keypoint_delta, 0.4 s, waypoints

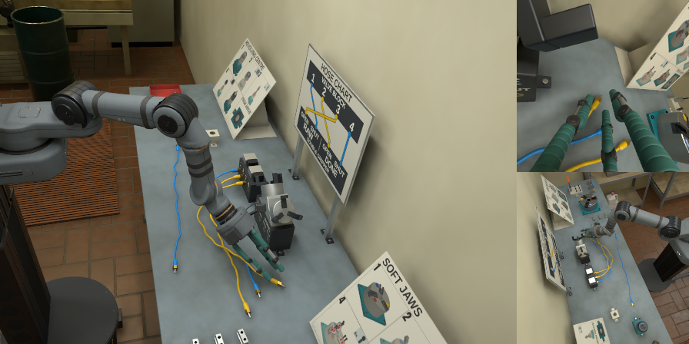R 151 973 753, 70 60 -38, 53 -80 -29, 39. Base. Camera 1025, 7 63 77, 99 -11 0

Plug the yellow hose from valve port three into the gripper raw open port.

R500505500502495499497502501
